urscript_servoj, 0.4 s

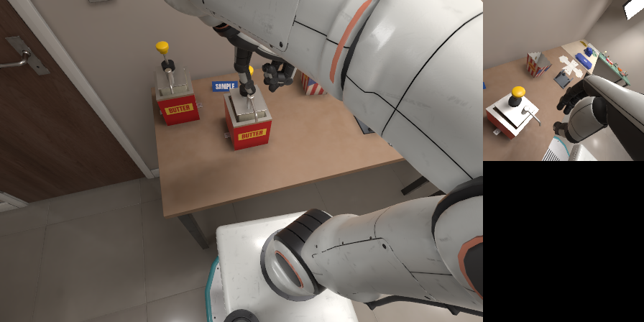R joints -25 -17 116 -70 107 69, 431 22 1149, 0 0 -100, 25 -97 0, 30, tips 21 41 177, 34 91 178, 9 92 178, -14 57 93, -31 55 85. Torso joints 498. Base. Head -10 60. Camera 6 145 1548, 49 -9 -87, -17 -98 0
servoj([-0.4279, -0.2893, 2.0234, -1.2299, 1.8692, 1.2127])
rq_move(200)
set_thumb([0.021, 0.041, 0.177])
set_index([0.034, 0.091, 0.178])
set_middle([0.009, 0.092, 0.178])
set_ring([-0.014, 0.057, 0.093])
set_little([-0.031, 0.055, 0.085])
set_torso([0.498])
set_base([0.000, 0.000, 0.0000])
set_head([-0.1752, 1.0477])

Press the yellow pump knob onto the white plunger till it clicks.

halt
